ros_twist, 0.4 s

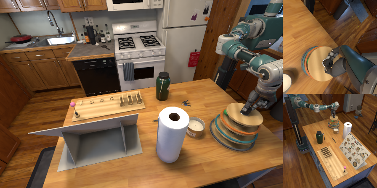R 547 -480 208, 8 -30 -95, -24 92 -31, 29, tips 15 24 124, 24 67 126, 6 68 125, -10 40 60, -21 40 54. Base. Camera 870 -1038 667, -76 12 -64, 19 98 -4

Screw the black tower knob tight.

twist: {linear: {x: 0.004, y: 0.000, z: 0.001}, angular: {x: 0.01, y: 0.03, z: -2.16}}
gripper: {position: 0.014}
thumb: {thumb_x: 0.000, thumb_y: 0.000, thumb_z: 0.000}
index: {index_x: 0.000, index_y: 0.000, index_z: 0.000}
middle: {middle_x: 0.000, middle_y: 0.000, middle_z: 0.000}
ring: {ring_x: 0.000, ring_y: 0.002, ring_z: -0.003}
little: {little_x: -0.002, little_y: 0.003, little_z: -0.006}
cmd_vel: {linear: {x: 0.000, y: 0.000}, angular: {z: 0.000}}
